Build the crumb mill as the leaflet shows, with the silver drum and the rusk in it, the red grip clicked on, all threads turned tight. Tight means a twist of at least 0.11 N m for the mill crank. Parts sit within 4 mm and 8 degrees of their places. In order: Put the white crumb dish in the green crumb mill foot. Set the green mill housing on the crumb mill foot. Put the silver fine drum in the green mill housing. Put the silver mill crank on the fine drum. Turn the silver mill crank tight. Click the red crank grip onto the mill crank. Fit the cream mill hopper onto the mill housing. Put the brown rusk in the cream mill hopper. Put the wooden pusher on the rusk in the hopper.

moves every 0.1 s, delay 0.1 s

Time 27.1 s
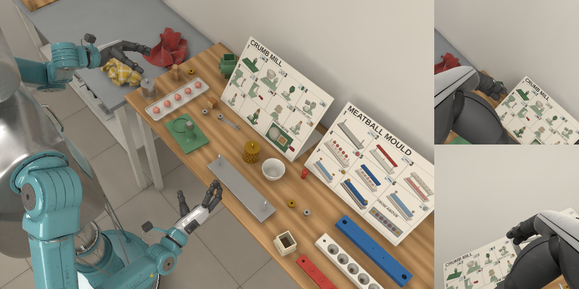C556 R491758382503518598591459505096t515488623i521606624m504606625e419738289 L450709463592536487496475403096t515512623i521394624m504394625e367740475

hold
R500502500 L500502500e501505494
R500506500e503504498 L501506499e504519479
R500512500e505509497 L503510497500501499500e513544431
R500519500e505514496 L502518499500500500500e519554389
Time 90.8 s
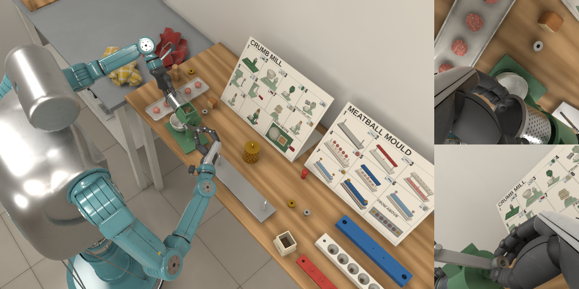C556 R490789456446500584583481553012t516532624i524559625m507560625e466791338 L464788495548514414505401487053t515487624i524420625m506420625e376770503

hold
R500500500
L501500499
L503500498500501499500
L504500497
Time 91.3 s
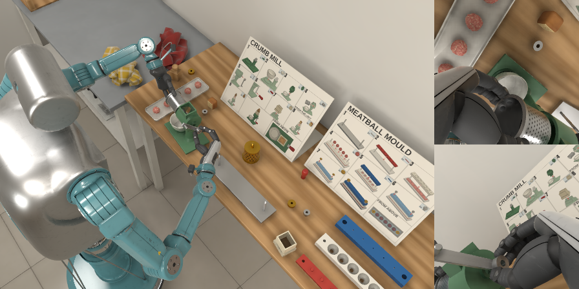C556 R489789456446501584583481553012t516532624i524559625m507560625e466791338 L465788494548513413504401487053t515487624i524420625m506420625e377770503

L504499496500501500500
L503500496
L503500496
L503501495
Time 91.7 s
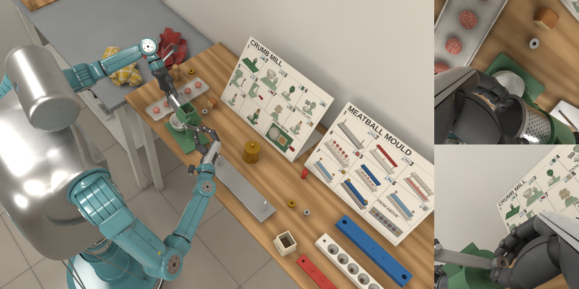C556 R489789456446501584583481553012t516532624i524559625m507560625e466791338 L466788493547514413504401487053t515487624i524420625m506420625e378770502

L503501495498500498500
L503502495497500498500
L503503496496500497500
Ri497488495 L503502496496500497500
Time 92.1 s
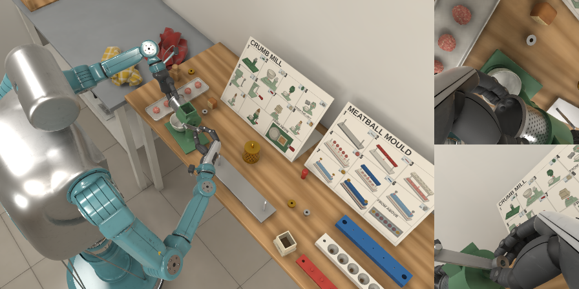C556 R489789456446501584583481553012t516532624i524559625m507560625e466791338 L468788490547509412501400490053t515487624i524420625m506420625e379771501

L502502496497500498500
L502501496498500499500
L503501495
L503500495
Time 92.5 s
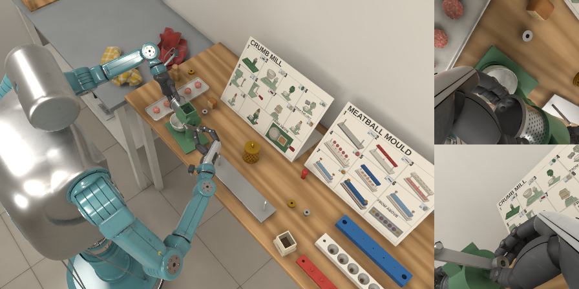C556 R489789456446501584583481553012t516532624i524559625m507560625e466791338 L469789489548506412499400493053t515487624i524420625m506420625e379772500

L503500495
L503500495
L503500495
L503499495
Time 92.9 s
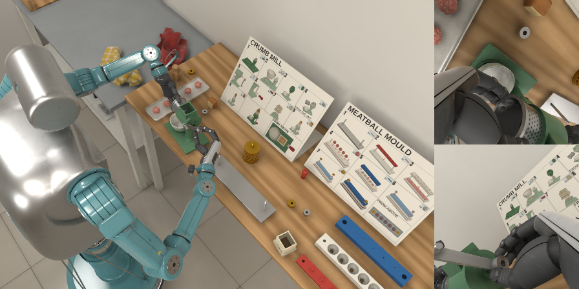C556 R489789456446501584583481553012t516532624i524559625m507560625e466791338 L470789487547506412499400493053t515487624i524420625m506420625e380773499

L503499495
L503500496
L503500496
L503500496
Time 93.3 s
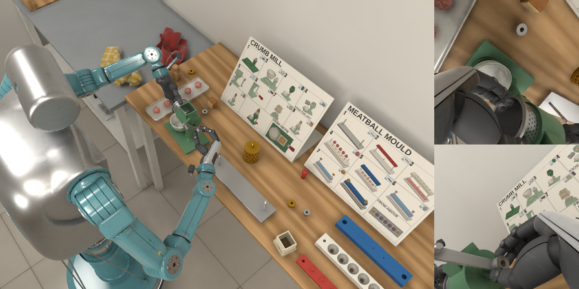C556 R489789456446501584583481553012t516532624i524559625m507560625e466791338 L471789485548506412500400493053t515487624i524420625m506420625e381773499

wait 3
Lt502478497i498512498m500513497
Lt500493500i499504500m500504500
Lt500501500i500499500m500499500
Lt500501500i500499500
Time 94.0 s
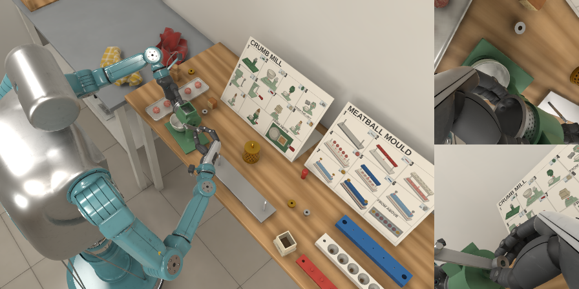C556 R489789456446501584583481553012t516532624i524559625m507560625e466791338 L472789484547506412499400493056t515489624i524418625m506419625e381773498

Lt500501500i500499500m500498500
Lt500501500i500498500m500498500
Lt500505500i500495500m500495500
Lt500509500i500489500m500489500
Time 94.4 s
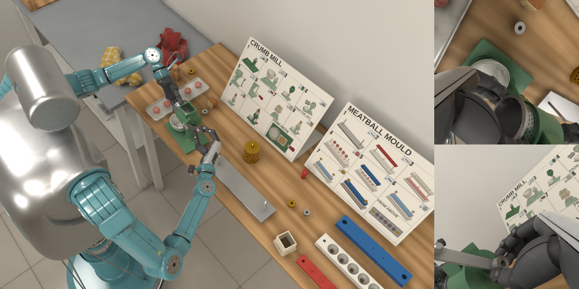C556 R489789456446501584583481553012t516532624i524559625m507560625e466791338 L472789484548505412499400493061t514492624i524415625m506416625e381773498

Li500492500m500492500
Lt501504500
hold
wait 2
L497500502499497499500
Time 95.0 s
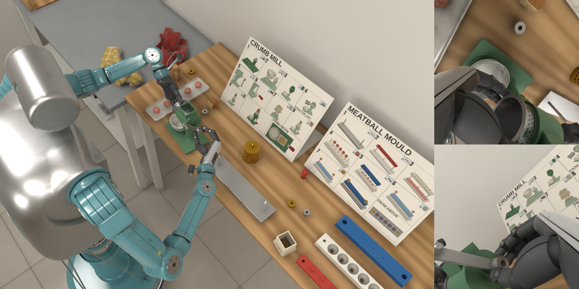C556 R489789456446501584583481553012t516532624i524559625m507560625e466791338 L472789484548505412499400493076t515499624i524407625m506408625e381773498

L495500505497495499500
L494500506497494499500
L495500505498494498500
hold
